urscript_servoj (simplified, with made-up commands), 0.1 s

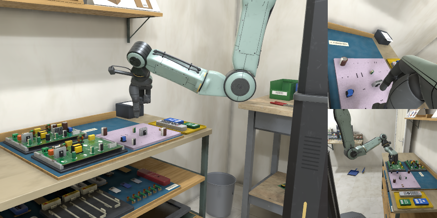R joints -21 1 111 -40 -102 71, 509 26 151, 3 -3 -100, 47 -88 4, 19, tips 19 30 148, 20 82 150, 8 53 90, -13 48 79. Torso joints 825. Base. Camera -158 1022 418, 47 -86 -21, -87 -49 1
servoj([-0.3621, 0.0088, 1.9459, -0.6937, -1.7813, 1.2358])
rq_move(214)
set_thumb([0.019, 0.030, 0.148])
set_index([0.020, 0.082, 0.150])
set_middle([0.008, 0.053, 0.090])
set_ring([-0.013, 0.048, 0.079])
set_torso([0.825])
set_base([0.000, 0.000, 0.0000])

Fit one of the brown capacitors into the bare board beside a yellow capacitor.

servoj([-0.2801, 0.0118, 1.8674, -0.7179, -1.8270, 1.3979])
rq_move(213)
set_thumb([0.019, 0.030, 0.149])
set_middle([0.008, 0.052, 0.090])
set_base([0.000, 0.000, -0.0003])
